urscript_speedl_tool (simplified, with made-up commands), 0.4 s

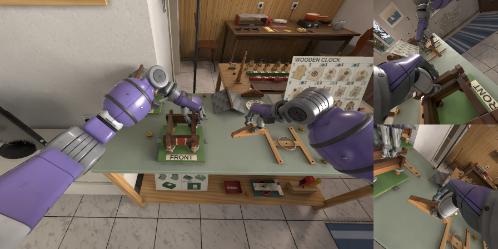R 253 410 353, 0 100 0, -17 0 98, 10, tips 15 34 124, 24 59 125, 6 60 125, -10 43 56. L 29 410 385, 13 99 0, -99 13 3, 11, tips 15 -34 124, 24 -60 125, 6 -60 125, -10 -43 56. Base. Head 0 48. Camera 552, 0 74 67, 100 0 0

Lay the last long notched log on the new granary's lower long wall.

right: speedl(in_tool([0.000, 0.000, 0.000, 0.00, 0.00, 0.00]), a=5)
right: rq_move(255)
right: set_thumb([0.000, 0.000, 0.000])
right: set_index([0.000, 0.000, 0.000])
right: set_middle([0.000, 0.000, 0.000])
right: set_ring([0.000, 0.000, 0.000])
left: speedl(in_tool([-0.001, 0.004, 0.032, 0.00, 0.00, -0.02]), a=5)
left: rq_move(255)
left: set_thumb([0.000, 0.000, 0.000])
left: set_index([0.000, 0.000, 0.000])
left: set_middle([0.000, 0.000, 0.000])
left: set_ring([0.000, 0.000, 0.000])
set_base([0.000, 0.000, 0.000])
set_head([0.00, 0.00])
